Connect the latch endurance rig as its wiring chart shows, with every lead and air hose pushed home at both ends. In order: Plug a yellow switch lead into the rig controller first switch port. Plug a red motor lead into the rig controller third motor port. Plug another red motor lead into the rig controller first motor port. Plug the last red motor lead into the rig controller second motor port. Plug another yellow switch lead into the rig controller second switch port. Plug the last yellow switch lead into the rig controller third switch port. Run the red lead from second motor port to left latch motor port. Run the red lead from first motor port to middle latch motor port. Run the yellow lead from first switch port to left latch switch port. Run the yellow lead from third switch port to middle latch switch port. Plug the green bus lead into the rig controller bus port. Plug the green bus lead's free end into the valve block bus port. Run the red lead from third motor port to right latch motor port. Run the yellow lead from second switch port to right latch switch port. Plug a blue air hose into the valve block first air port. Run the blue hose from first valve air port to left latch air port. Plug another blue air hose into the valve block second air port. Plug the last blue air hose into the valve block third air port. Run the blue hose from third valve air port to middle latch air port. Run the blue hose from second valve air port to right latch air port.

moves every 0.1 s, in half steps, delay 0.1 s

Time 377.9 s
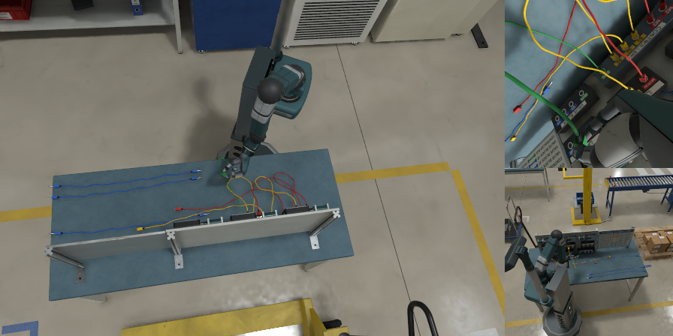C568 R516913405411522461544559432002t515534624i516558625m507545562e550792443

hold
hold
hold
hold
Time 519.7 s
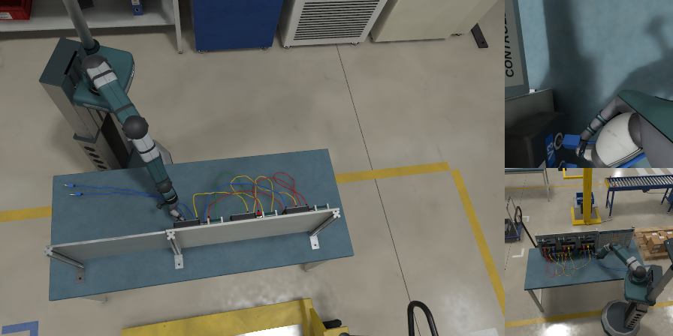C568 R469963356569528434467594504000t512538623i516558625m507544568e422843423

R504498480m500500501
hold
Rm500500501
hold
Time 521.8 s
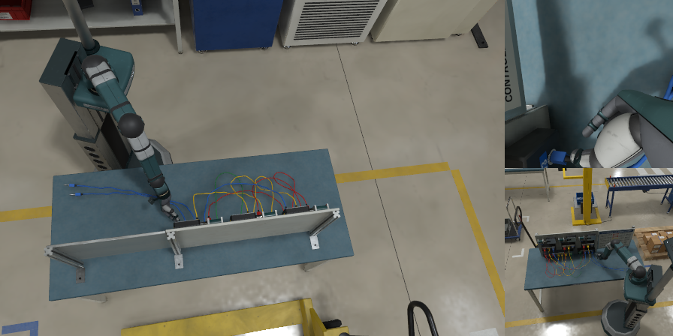C568 R456960361568528432465594504011t515528625i515566625m506544574e419835421

R403502489489496515500t500505499i501496499
R413502488483484523500t500509498i501491498m500500497
R437502490480474529500t501513496i502487496m500500497
R462500491479468530500t499496501i499504501m500500501
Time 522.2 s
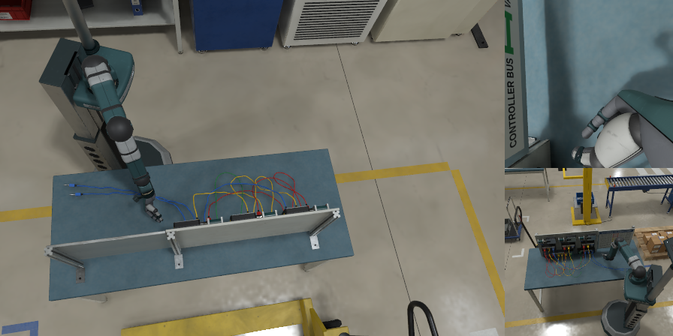C568 R436961359567530432455589495003t515534624i516561624m506543573e409834416

R480500494480464532500i499508502
R490498495480464532500
R493498495482464530500t500496501
R494498497482464530500
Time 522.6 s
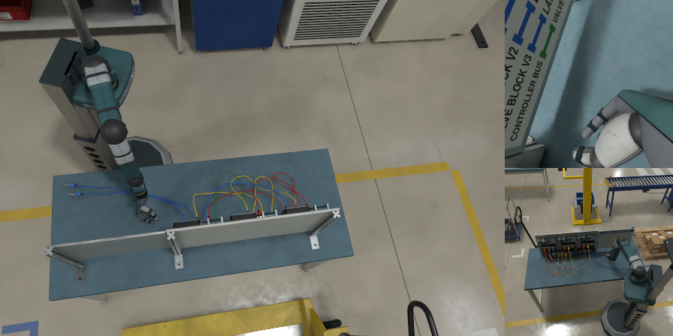C568 R431961358575537445441575470007t515531624i516563625m506543574e404835414

R490498495482464533500
R480498496482466533500
R458498493482472533500
R434498490483478532500
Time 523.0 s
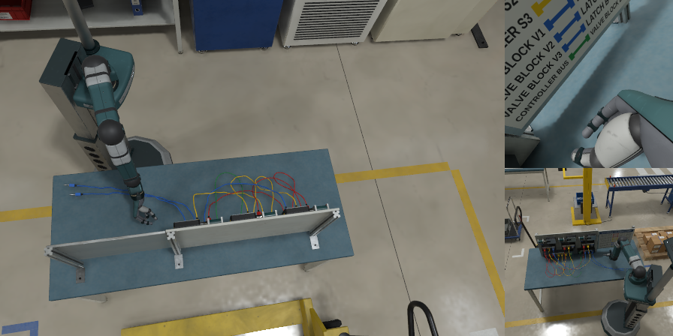C568 R429961358577549460436554445009t515530625i516564625m506543574e402835413

R413500488488492525500
R401502490492504515500
R407502490495510510500
R421502491498510507500
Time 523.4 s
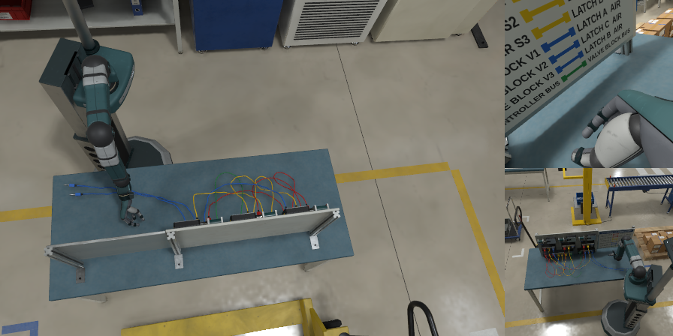C568 R412961356570559460433536436009t515530625i516564625m506543574e391835410

R452502495
R482500498
hold
hold
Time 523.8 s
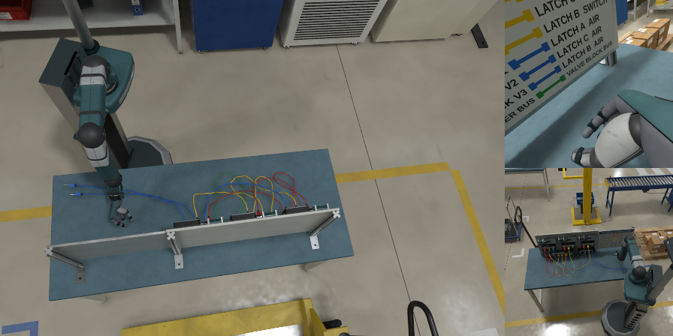C568 R401962355566561457429534439009t515530625i516564625m506543574e385835409

R497500500500500500500
B501500499
R500500500 B507500491
B519500475
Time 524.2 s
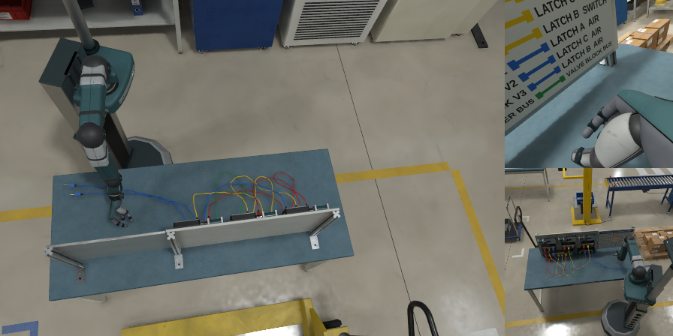C568 R401962355566561457429534439009t515530625i516564625m506543574e385835409

R501500499 B532499457
B543498443
R501502499 B550497435
B552497433
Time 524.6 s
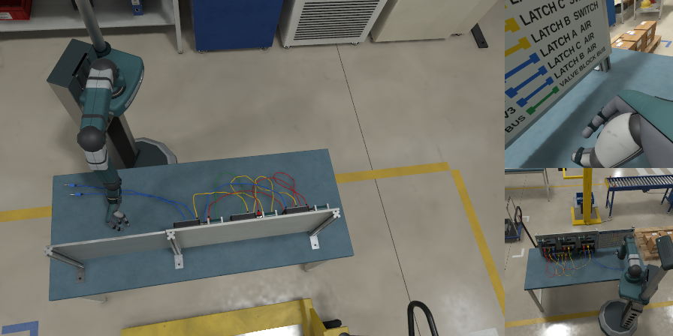C568 R397961348561561450422534447009t515530625i516564625m506543574e387835403

B549497435
B544498443
B534498457
B521499473
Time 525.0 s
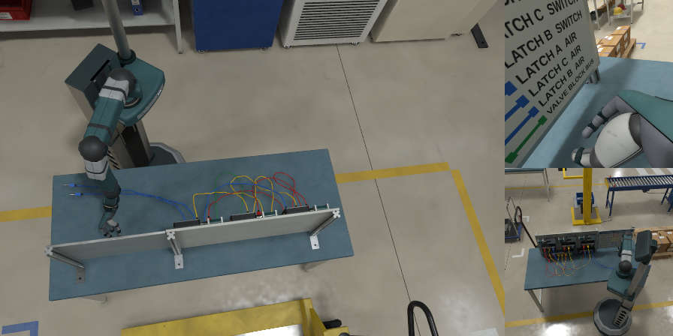C568 R388962338550562439413533463009t515530625i516564625m506543574e389835394

R499498501
hold
hold
hold
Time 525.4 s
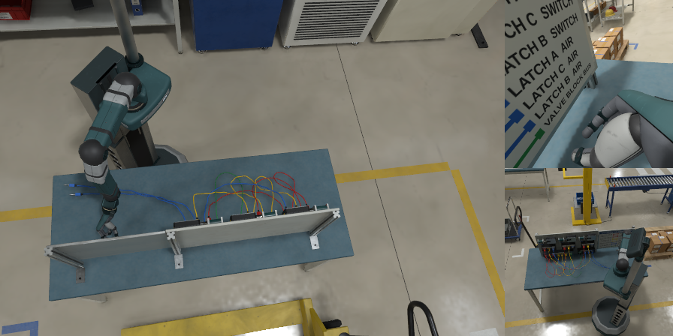C568 R386962335547562437412534467009t515530625i516564625m506543574e389835391

hold
hold
hold
R481500520502490517500
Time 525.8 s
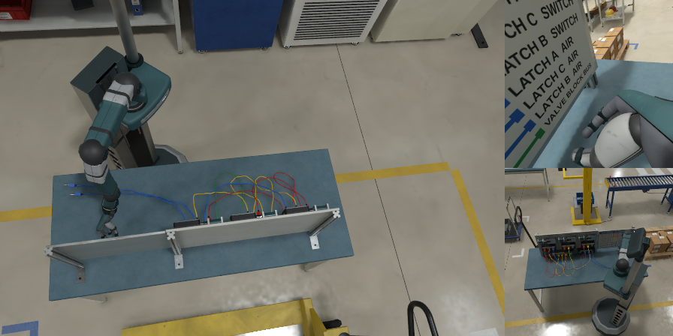C568 R386962335547562437412534467009t515530625i516564625m506543574e389835392

R463500542504478534500
R454498553507474543500
R452498555507474543500
R452500555508474544500
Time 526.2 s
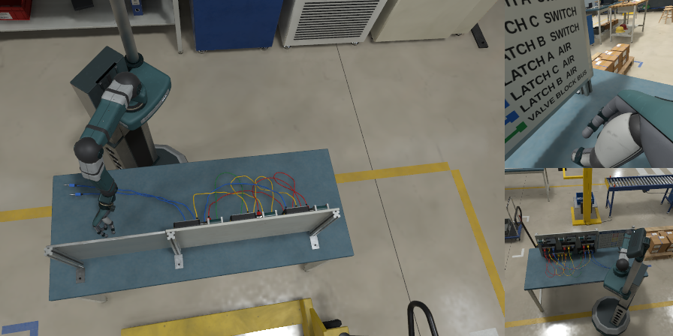C568 R379962343542572444412517456009t515530625i516564625m506543574e384833393

R452502555509474546500
R452502555509474546500
R454502553512474546500
R454502553514474544500
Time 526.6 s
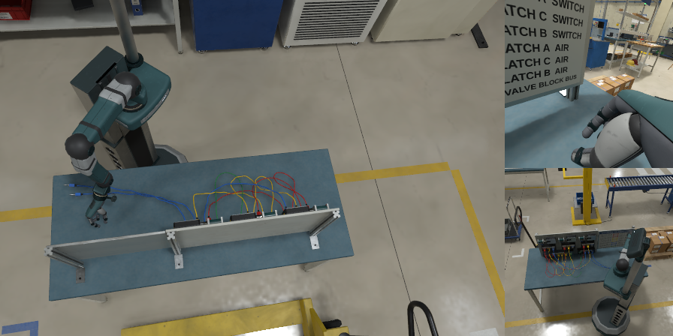C568 R369962355525586456420492440009t515530625i516564625m506543574e376833396

R454502553514476544500
R454502553517476545500
R455502555517476545500
R454502553518478543500
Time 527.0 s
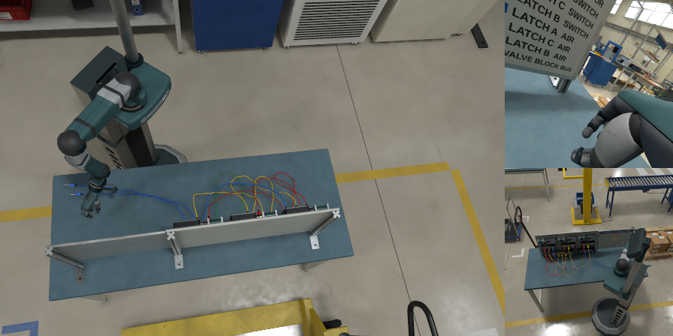C568 R358963367502595469438476425009t515530625i516564625m506543574e369833399

R455504555519478545500
R454504553521478543500
R455504555522480545500
R454504553524480543500
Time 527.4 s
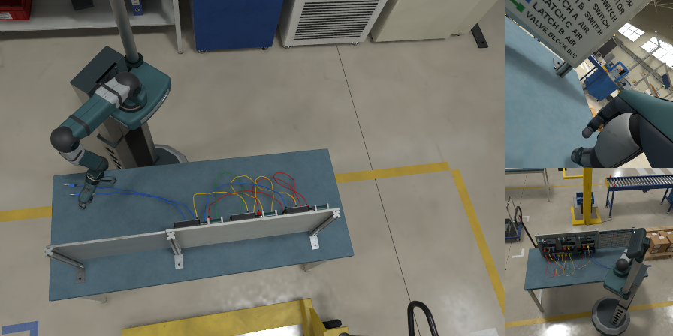C568 R348964378475595480460471413009t515530625i516564625m506543574e361834403

R454506553525480542500
R455508555525482542500
R455506555526482544500
R452506555528482542500
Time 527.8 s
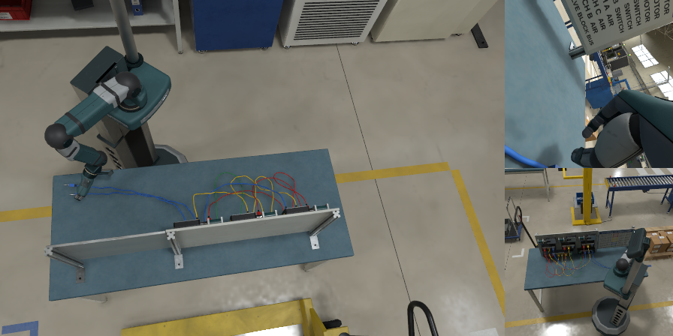C568 R338964390449585491482478404009t515530625i516564625m506543574e354838408

R452506555529484541500
R454506553530486538500
R460506548528488534500
R475504531517492522500
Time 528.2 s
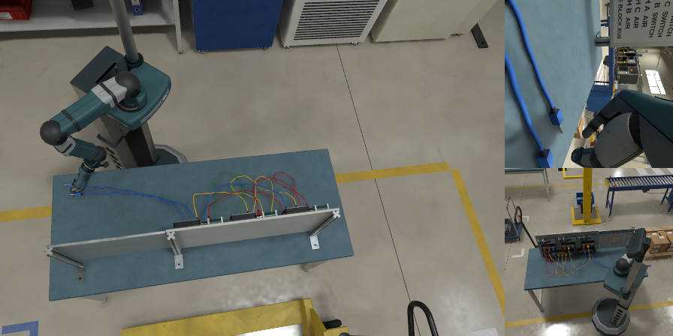C568 R328965401426568499498496400009t515530625i516564625m506543574e347842414

R490502512
hold
hold
R500520500t500499500
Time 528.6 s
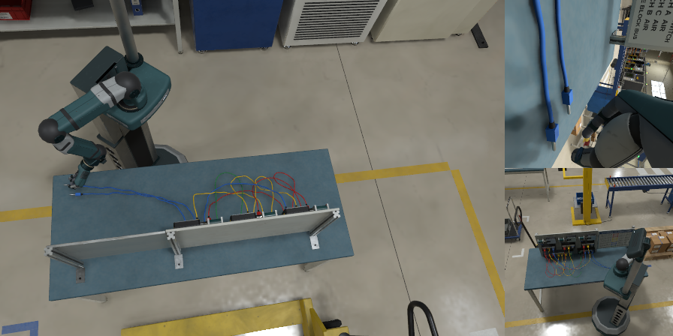C568 R324965405420560502501504400009t515530625i516564625m506543574e345844416

R500540500
R501546501
R503540500
R501534499
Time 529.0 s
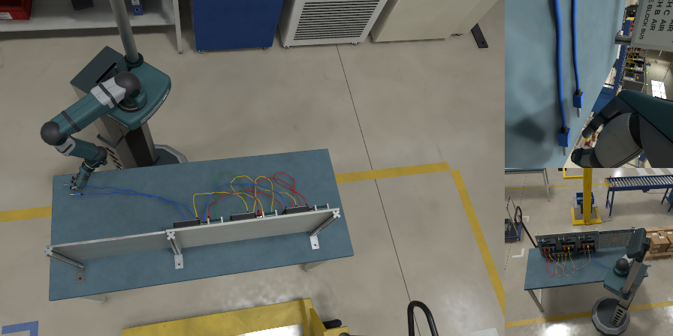C568 R324972406420560502501504400009t515529625i516564625m506543574e345851416

R501526499
R500514500
hold
hold
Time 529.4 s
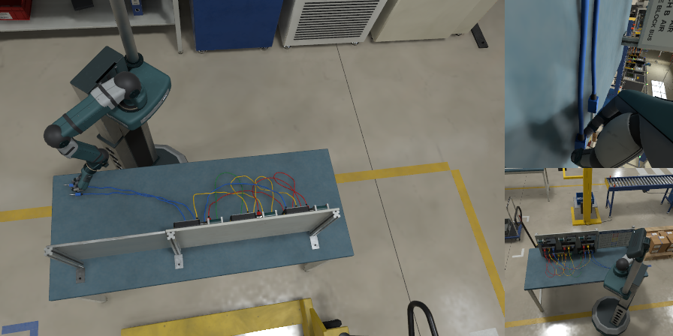C568 R324977405420560501501504400009t515529625i516564625m506543574e345856416

Rt501506500i500497501
hold
Rt500506500i500496500
Rt500505500i501494500
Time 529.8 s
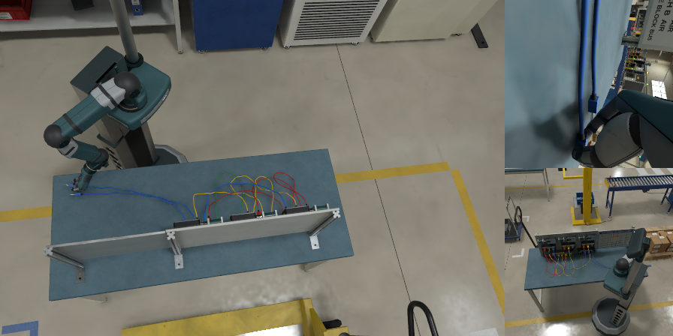C568 R324977405420560502501504400004t515534625i516562626m506543574e345856416

Rt500505498i501494498
Rt501515494i502484494m500500498
Rt503525489i504476489m500500497
Rt503528488i505474488m500500497
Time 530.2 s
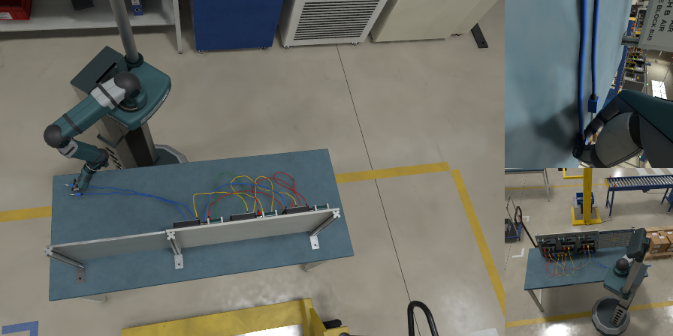C568 R324977405420560502501504400001t515535624i516559625m506543573e345856416

R500498500m500500497
R500480500m500500497
R500460500t503527488m500500497
R500448500m500500497
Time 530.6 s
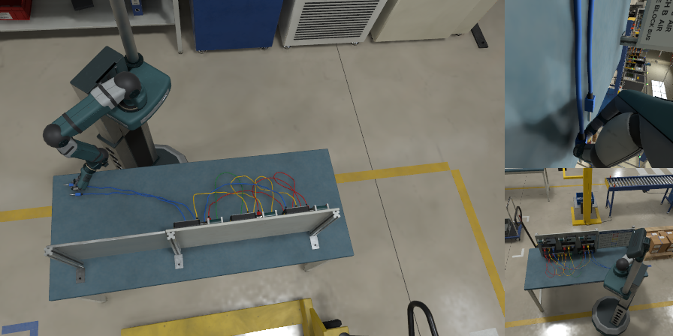C568 R324975405420560502501504400000t515536624i516559625m506544569e345855416

R500450500
R500468500m500500497
R499488501
Rm500500497
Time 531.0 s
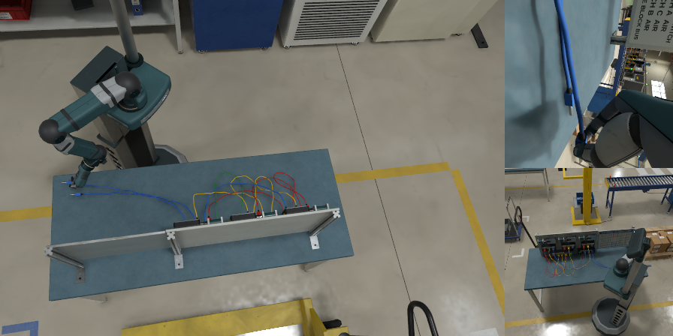C568 R324966405420560501501504400000t515536624i516559625m507544566e345846416

hold
R500500500
Rm500501499
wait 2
R512470489515496486500t504532485i506469484
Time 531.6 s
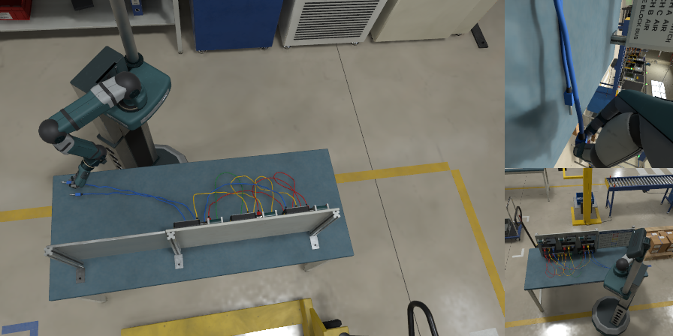C568 R324966405420560502501504400000t515536624i516559625m507545563e345845416

R525436480528490474500t504533484i507468483
R538412476534486469500t504533483
R548404475534486469500
R555398477532484470500
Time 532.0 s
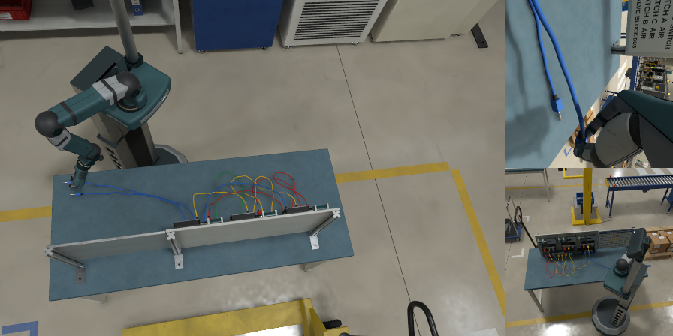C568 R329956402429570507509519402000t515537624i516559625m507545563e350824415

R557398480531484474500
R562400481528484477500
R566404483528482480500
R574410483525480483500
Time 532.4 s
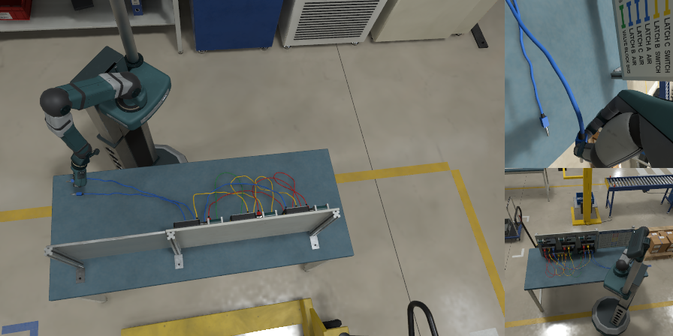C568 R341935398441580516525536410000t515537624i516559625m507545563e366793421

R583418484522476485500
R591428481520474490500
R597436481516472491500
R601442477513470493500
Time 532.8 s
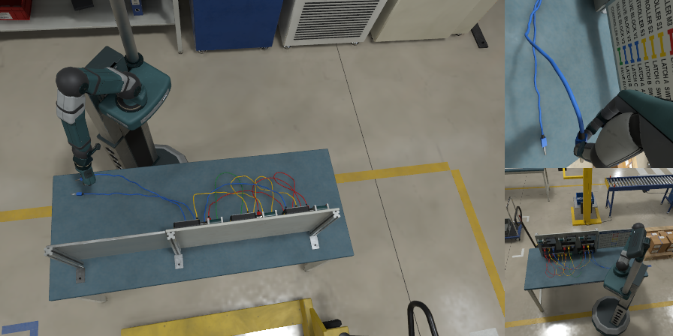C568 R357918395446582519544546423000t515537624i516559625m507545563e384777430

R606446476512466495500
R610454481509464498500
R614464488507464499500
R618472495504462499500
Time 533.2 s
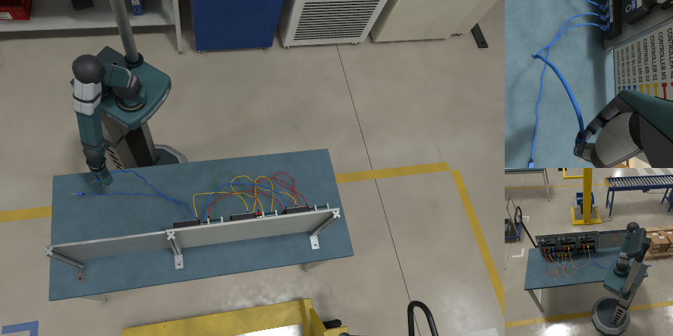C568 R378907390445582512562550439000t515537624i516559625m507545563e397770438

R622478499503462500500
R623482507503462500500
R625486512503460500500
R625488515501460499500
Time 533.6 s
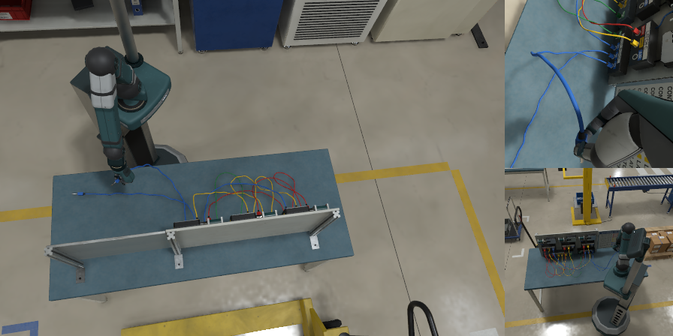C568 R401902390443582499576552460000t515537624i516559625m507545563e407767444

R624490519501460499500
R624492522501460499500
R624494525500458500500
R623496531500460500500
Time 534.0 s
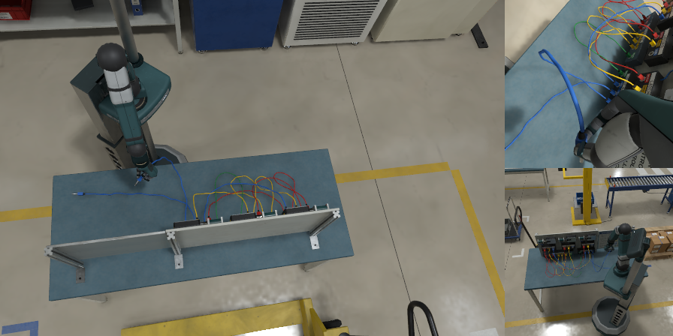C568 R425899392446582483584552484000t515537624i516559625m507545563e415766447

R622498532499462499500
R622498535493462495500
R620500536490464493500
R619500538488466490500
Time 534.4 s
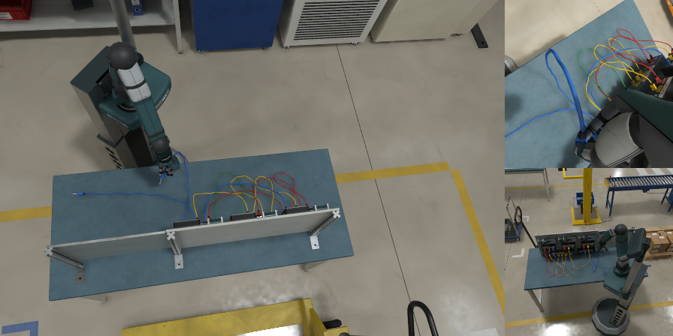C568 R449899397454582467586551507000t515537624i516559625m507545563e423766450

R619500538484466485500
R617500536484468482500
R616502537484472482500
R616504535485474481500
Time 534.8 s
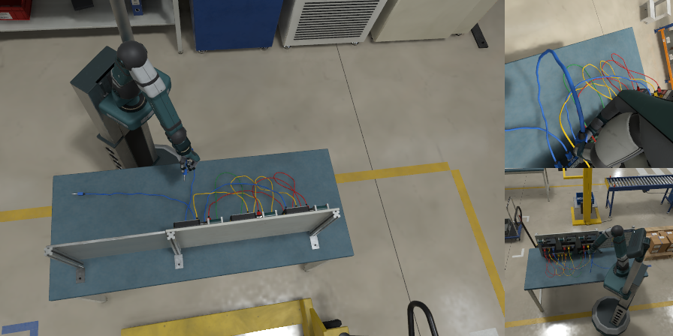C568 R473899402471581449586546523000t515537624i516559625m507545563e430767452

R616504532485474481500
R618506530484476477500
R615510527483480472500
R609524512483484470500
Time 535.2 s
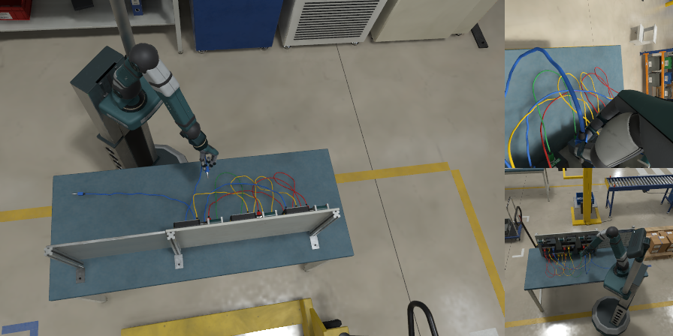C568 R497899407492577437587537534000t515537624i516559625m507545563e440771452

R601540491483490470500
R584558464485498475500
R565570443488504481500
R550576433491506484500
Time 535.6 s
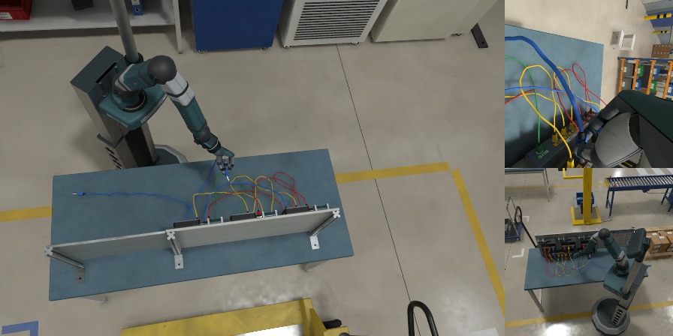C568 R518907404510569428590524536000t515537624i516559625m507545563e455781447

R540574431492508488500
R531564431495508491500
R524552429495508494500
R517542433497508497500
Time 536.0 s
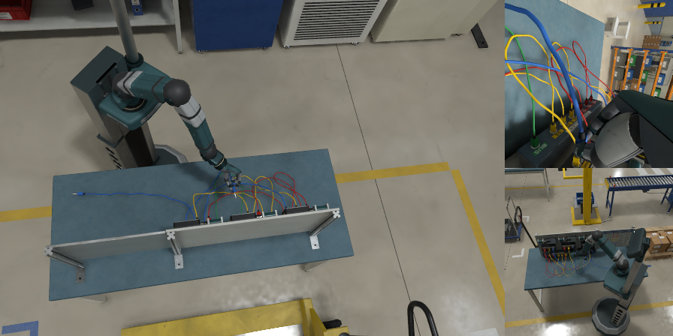C568 R526922388511564424594518530000t515537624i516559625m507545563e466798436

R514534435499508499500
R512528440499508499500
R511524447499508499500
R506514468
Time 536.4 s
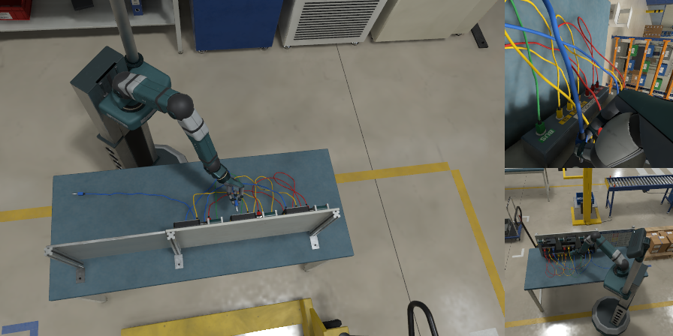C568 R529929374508563423596518524000t515537624i516559625m507545563e468808429

R500504489499502499500
hold
hold
hold
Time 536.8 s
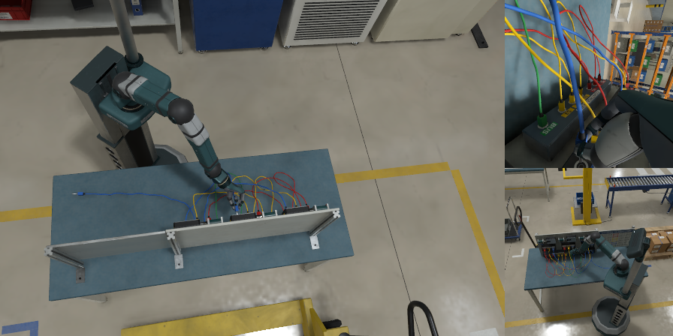C568 R530931370507563422596517522000t515537624i516559625m507545563e468811427

R505500487500500503500
R507498478500500506500
R505498476500500506500
R504498483501500504500
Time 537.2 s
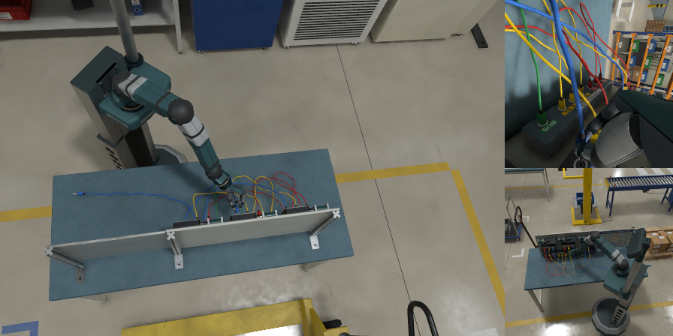C568 R531931368505563422596519522000t515537624i516559625m507545563e468812426

R502500490
hold
hold
hold
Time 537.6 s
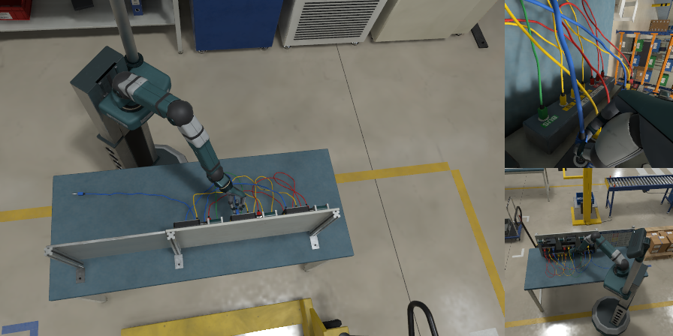C568 R531931365504563422595521522000t516537624i516559625m507545563e468812425

R503500494499498501500
R503500486496498504500
R504500483497496508500
R505498482497494511500
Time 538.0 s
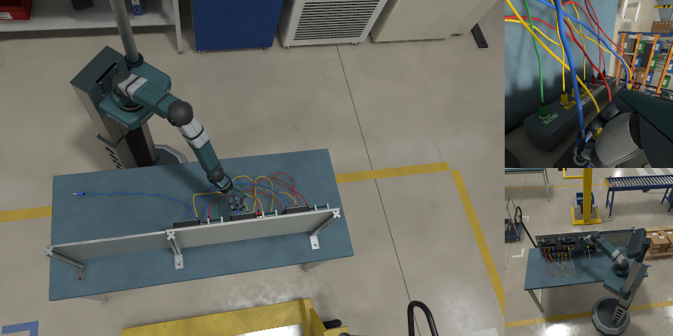C568 R531931364504562422595523523000t516537624i516559625m507545563e468813425

R504500483
R503500492500498503500
R503498494
hold
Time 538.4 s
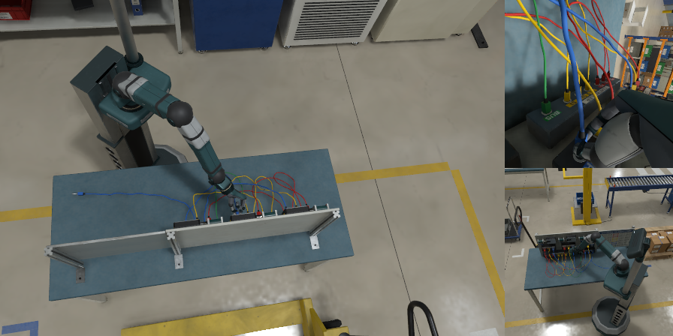C568 R531931363503562421593528525000t517537624i516559625m507545563e468813424

hold
R503500497t502529486i506469484
R503500500t501521491i504477490
Rt500508498i501492498
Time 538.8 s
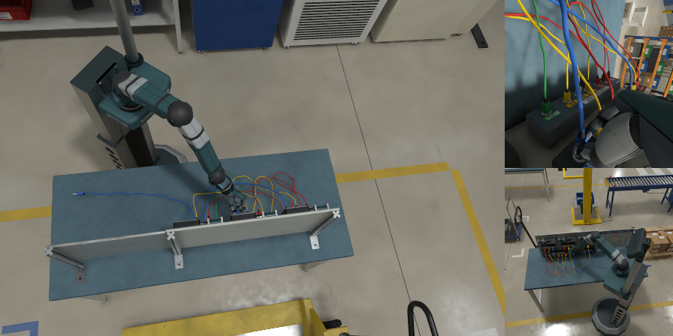C568 R531931363503562421593528525000t517537624i516559625m507545563e468813424

Rt500499500i499501500
Rt499497500i498503500
Rt500496499i499504499
Rt499489500i499509499m500500502
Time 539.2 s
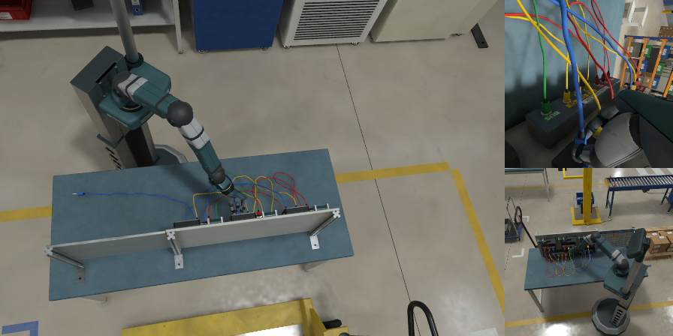C568 R531931362503562421593527525004t517534624i516562626m507545563e468813424

Ri499507500m500499507
Rt499494500i499503500m500500506
Rt499499500m500500506
R498500507500506489500i500499500m500500502
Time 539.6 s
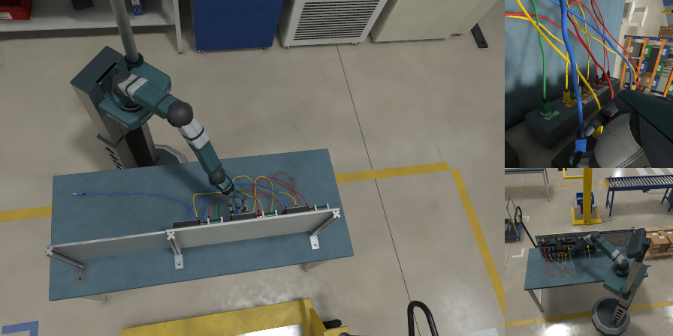C568 R532931362503562421593527525016t516525624i515569625m507544569e468813424

R496502517502512476500m500500502
R495502521503514470500m500500502
R496502520501512472500
R498502513501506483500m499500502
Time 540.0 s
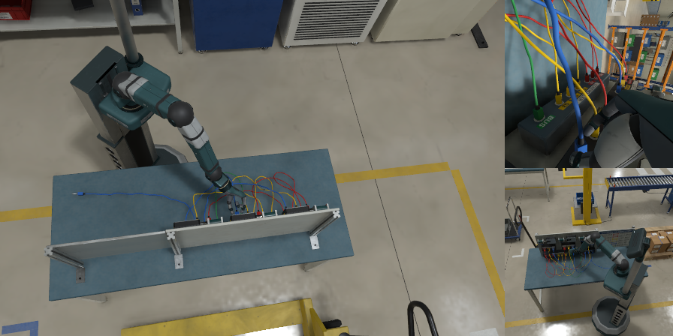C568 R531931366507562422598511518016t515525624i515569625m507544572e468814425

R498502504502502493500
R500500500m500500502
R500500500500500500500t500504500i500496500
hold
